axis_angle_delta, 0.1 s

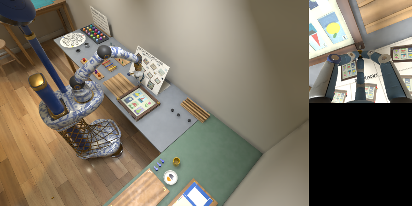R 556 -66 917, -1 1 -100, 69 72 0, 9, tips 0 -12 146, 10 5 146, -12 7 145. Base. Camera -1 -1119 2186, 34 48 -81, 82 -57 0

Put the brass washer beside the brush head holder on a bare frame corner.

position: -0.1 0.1 -0.5; gripper: 0.0; thumb: 0.0 1.0 -0.6; index: -1.5 -0.8 -1.0; middle: 1.3 -0.8 -0.8
